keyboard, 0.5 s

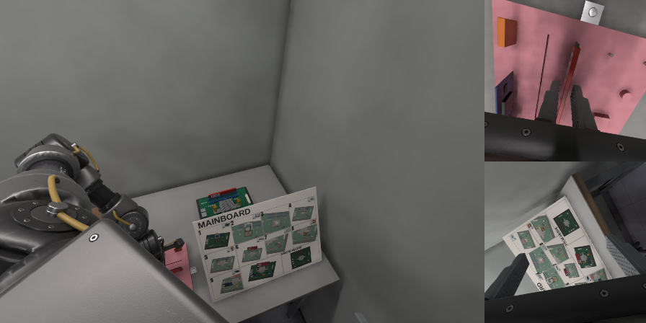R 262 645 74, -6 51 86, -16 84 -51, 110. L -273 791 268, 0 100 0, 33 0 -94, 18. Base. Head 34 43. Camera 1625, 0 69 73, 100 0 0

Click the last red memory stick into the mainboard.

L> r13 x18
